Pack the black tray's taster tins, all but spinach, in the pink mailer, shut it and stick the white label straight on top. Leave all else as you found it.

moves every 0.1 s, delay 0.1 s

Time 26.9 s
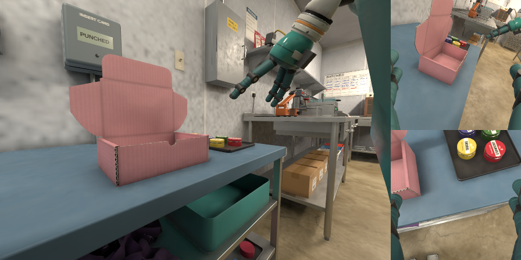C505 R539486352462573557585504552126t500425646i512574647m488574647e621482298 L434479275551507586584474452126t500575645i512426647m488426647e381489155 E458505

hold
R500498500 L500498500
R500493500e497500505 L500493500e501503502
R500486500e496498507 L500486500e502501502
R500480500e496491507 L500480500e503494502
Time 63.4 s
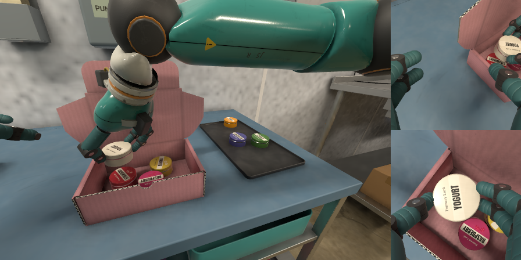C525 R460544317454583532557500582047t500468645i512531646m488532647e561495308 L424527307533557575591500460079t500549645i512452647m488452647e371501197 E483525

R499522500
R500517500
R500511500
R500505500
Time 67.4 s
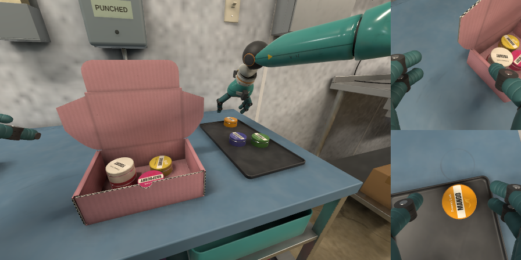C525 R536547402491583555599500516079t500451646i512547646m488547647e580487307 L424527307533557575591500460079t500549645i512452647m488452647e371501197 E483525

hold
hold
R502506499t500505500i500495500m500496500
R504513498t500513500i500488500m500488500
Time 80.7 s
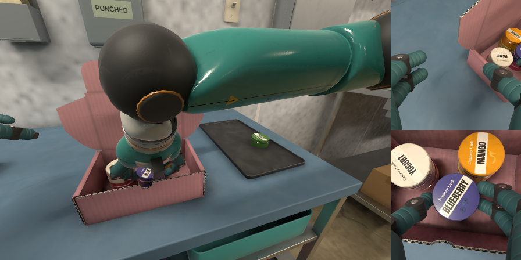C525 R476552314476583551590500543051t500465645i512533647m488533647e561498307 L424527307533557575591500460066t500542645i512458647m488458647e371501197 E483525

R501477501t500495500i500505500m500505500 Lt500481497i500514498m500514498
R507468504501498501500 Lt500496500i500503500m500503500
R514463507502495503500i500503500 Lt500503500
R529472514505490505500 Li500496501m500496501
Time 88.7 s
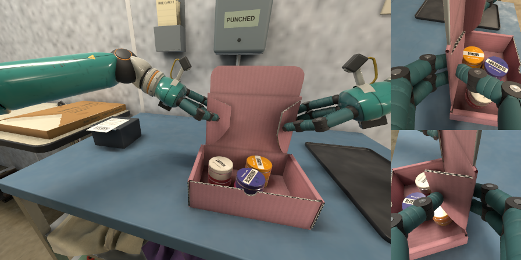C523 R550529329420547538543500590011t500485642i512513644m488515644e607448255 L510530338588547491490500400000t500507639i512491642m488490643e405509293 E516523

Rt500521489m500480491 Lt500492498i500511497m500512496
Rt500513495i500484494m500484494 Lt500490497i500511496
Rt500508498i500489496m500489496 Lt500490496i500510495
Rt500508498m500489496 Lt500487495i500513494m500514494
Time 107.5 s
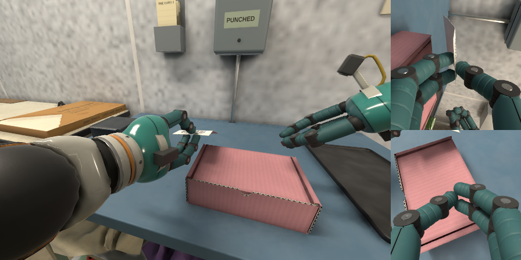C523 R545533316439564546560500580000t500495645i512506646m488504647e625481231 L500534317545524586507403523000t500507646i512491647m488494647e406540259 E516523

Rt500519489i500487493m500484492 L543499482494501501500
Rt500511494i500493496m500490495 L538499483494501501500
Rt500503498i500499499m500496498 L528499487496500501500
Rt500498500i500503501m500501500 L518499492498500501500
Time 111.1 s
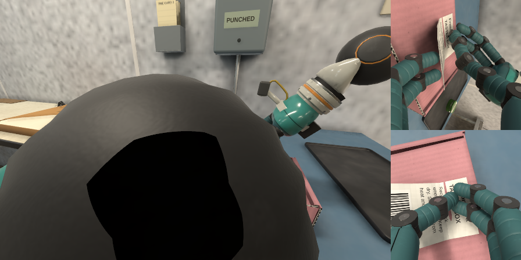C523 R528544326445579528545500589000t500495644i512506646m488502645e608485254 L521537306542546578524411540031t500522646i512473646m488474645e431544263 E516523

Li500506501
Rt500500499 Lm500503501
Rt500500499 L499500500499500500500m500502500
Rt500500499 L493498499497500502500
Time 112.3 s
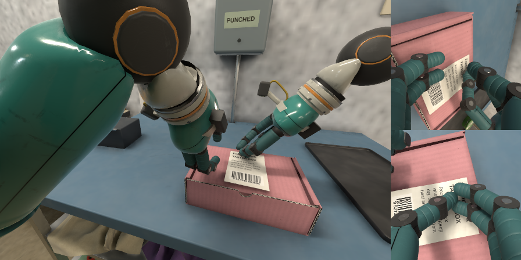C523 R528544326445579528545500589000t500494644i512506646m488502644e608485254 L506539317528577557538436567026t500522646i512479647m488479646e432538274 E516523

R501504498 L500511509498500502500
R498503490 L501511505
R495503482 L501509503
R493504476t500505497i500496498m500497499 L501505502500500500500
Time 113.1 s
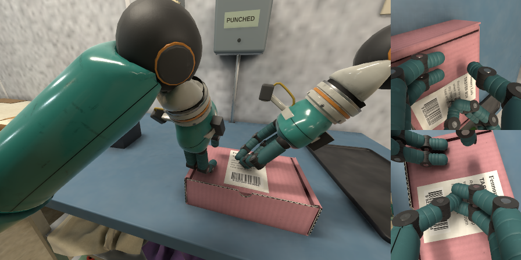C523 R523545312445579529546499589000t500501640i512501644m488500644e612484250 L506545321526580555540440569026t500522646i512479647m488479646e431538274 E516523

R485502485t500505497i500496498m500495498
R484502498t500499500i500501500m500500501
R487501512t500494503i500505503m500505503
R495501521t500494502i500505502
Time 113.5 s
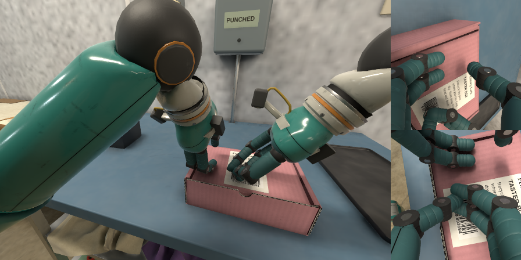C523 R517545310445579528545500589000t500499641i512503644m488501644e609485253 L506545321526580555540440569026t500522646i512479647m488479646e431538274 E516523

R504501525t500495502
R508501526m500505502
R509501526t500497501
R510501526t500497501e493498507
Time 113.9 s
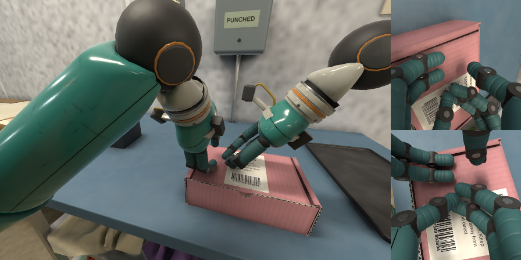C523 R518545320445579528545500589000t500496642i512507646m488501644e606485256 L506545321526580555540440569026t500522646i512479647m488479646e431538274 E516523

R512501524t500497501i500499500
R517501513t500497501m500507503
R523501502t500497501
R527502495
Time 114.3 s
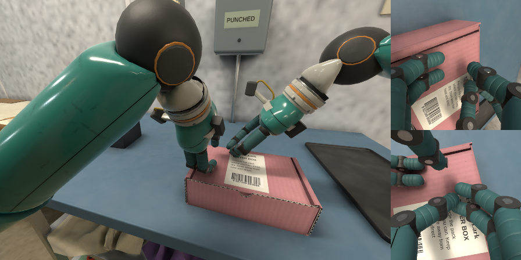C523 R524544327445579528545500589000t500495641i512507646m488501645e607484255 L506545321526580555540440569026t500522646i512479647m488479646e431538274 E516523

R525502490t500497501
R515503484
R504504478t500510494i500491495m500495497
R498504474t500522486i500482490m500483490
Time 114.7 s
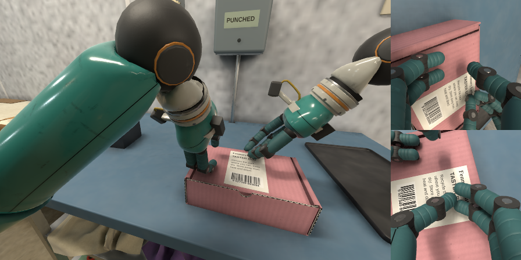C523 R532544322445579529546499589000t500492642i512506646m488506646e613483249 L506545321526580555540440569026t500522646i512479647m488479646e431538274 E516523

R495504473t500528482i500478487m500476486
R493503474t500518489i500485492m500484491
R492502475t500510495i500491496m500491496
R494501479t500485506i500505504m500508505
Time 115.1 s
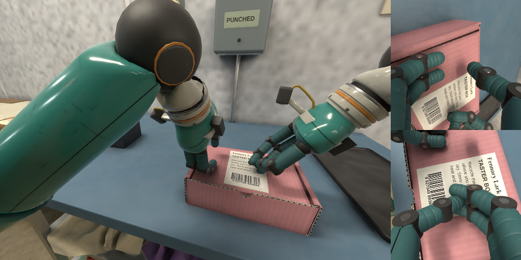C523 R529545311445579528546499589000t500502638i512501643m488500643e616483245 L506545321526580555540440569026t500522646i512479647m488479646e431538274 E516523

R495501483t500487506
R497502490t500488505m500507504
Rt500491503
Rt500496501m500501501
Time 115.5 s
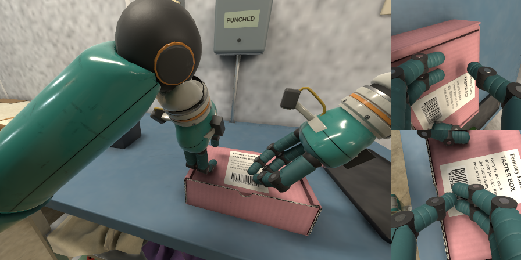C523 R528544305445579529546499589000t500490644i512505647m488507647e617483243 L506545321526580555540440569026t500522646i512479647m488479646e431538274 E516523

hold
R500503499t500495500m500501500 L500499500t500504500i500496500m500496500
R500499499t500493501i500505501m500506501 L500495500t500512500i500488500m500488500
R500494499t500488501i500515501m500514501 L500490500t500514500i500486500m500486500
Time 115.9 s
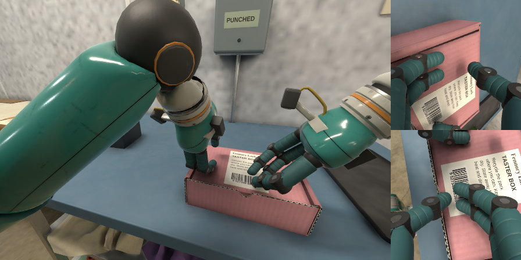C523 R528544305445579528545500589007t500484644i512506647m488508647e617483243 L506544321526580555540440569034t500526646i512475647m488475646e431538274 E516523

R500485500t500487501i500521500m500519500e501488501 L500484500e508496506
R501478501m500516499 L500478500e510494508
R504475500500502500500t500495500 L495475501501499502500e508490512
R510475499500505500500 L488475504502498504500e499484520
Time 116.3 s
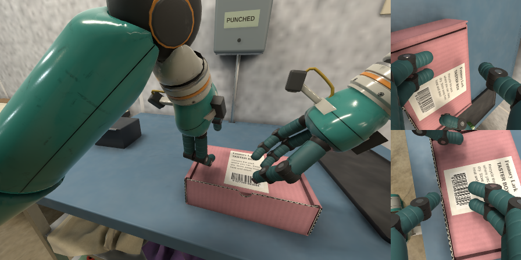C523 R528536304446579529547500588037t500471645i512525647m488526647e619477243 L505535321525580555540440569054t500536646i512465647m488465646e434535278 E516523

R522482497499512500500m500501500 L479482508504497506500e486481521
R534490495499518500500t500501500 L473491510506497508500e480486515
R540494494500521500500 L477496509505497507500
R540496494500522500500 L485499505503498505500
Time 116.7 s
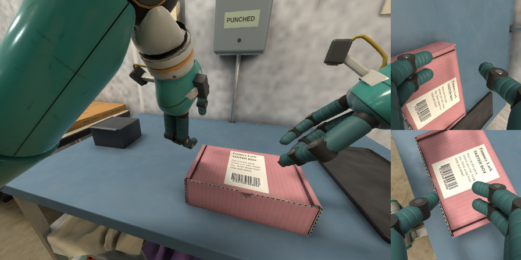C523 R542530303454579541566500575038t500472645i512527647m488527647e625471232 L495530325515577562543439566055t500537646i512465647m488465646e428529284 E516523

R535496496500520500500 L493499503
R528497497500516500500
R519498498500510500500
R512499499500506500500
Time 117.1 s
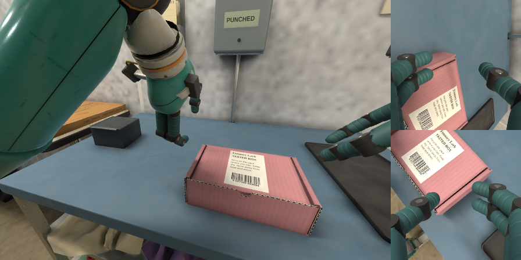C523 R555528302465579551582500557038t500472645i512527647m488527647e629468222 L493529326512577563544439566055t500537646i512465647m488465646e427528285 E516523

R506500499500503500500
hold
hold
hold
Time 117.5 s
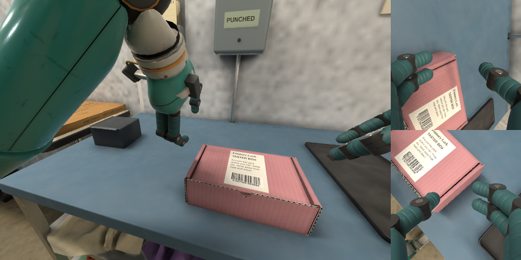C523 R556528301466579552584500555038t500472645i512527647m488527647e630468221 L493529326512577563544439566055t500537646i512465647m488465646e427528285 E516523

hold
hold
hold
hold
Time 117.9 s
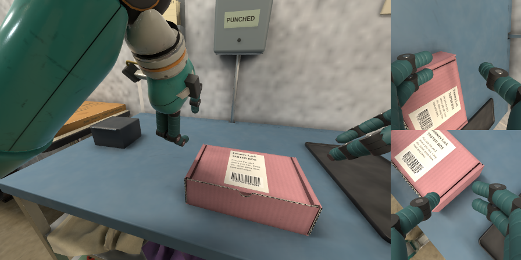C523 R556528301466579552584500555038t500472645i512527647m488527647e630468221 L493529326512577563544439566055t500537646i512465647m488465646e427528285 E516523

hold
hold
hold
hold
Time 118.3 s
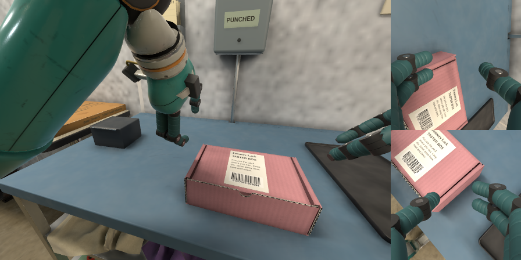C523 R556528301466579552584500555038t500472645i512527647m488527647e630468221 L493529326512577563544439566055t500537646i512465647m488465646e427528285 E516523

done
